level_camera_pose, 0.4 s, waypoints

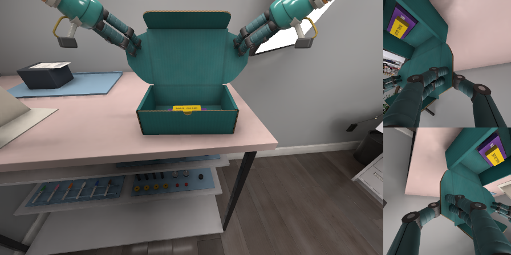R 133 72 431, -55 66 51, -74 -9 -67, 0, tips 0 -10 144, 12 4 145, -12 10 145. L -155 72 428, 52 68 52, -76 9 64, 0, tips 0 9 144, 12 -5 145, -12 -11 146. Base. Head 0 38. Camera 1048, 0 62 79, 100 0 0
R533518358445566551426491433000t500500500i500500500m500500500 L461518357552568552424509564000t500500500i500500500m500500500 B500500500 E500500

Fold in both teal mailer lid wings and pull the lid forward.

R530518352465565568410497457000t500517491i500486492m500485493 L464518351531565569408502539000t500482491i500515492m500516493
